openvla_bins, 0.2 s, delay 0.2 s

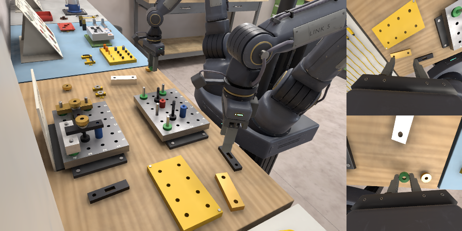R -96 -226 1148, -8 82 57, -59 -50 64, 29. L 125 54 581, -8 82 57, 11 -56 82, 50. Base. Camera 540, 8 -82 -57

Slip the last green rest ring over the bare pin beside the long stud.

132 123 101 129 127 127 1 128 128 128 128 128 128 116 128 128 128
